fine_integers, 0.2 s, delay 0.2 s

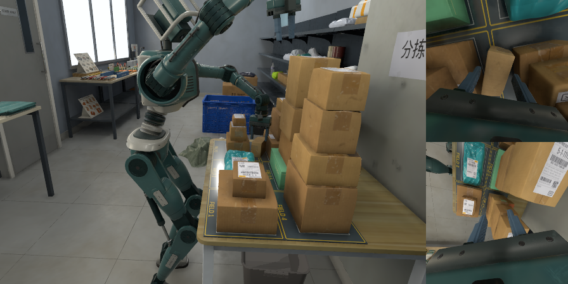R 488 -181 1336, 18 4 -98, 87 46 18, 44. L 478 207 824, 0 0 -100, -92 38 0, 68. Base. Camera 281 -1242 1307, -4 94 -34, 100 5 3
48758,-18083,133629,15534,25712,1942,4405,47843,20662,82364,17479,-26080,14,6813,0,0,0

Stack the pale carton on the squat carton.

48760,-18082,133627,15534,25713,1941,4405,47837,20652,81266,17479,-26085,13,6813,-5,-3,1
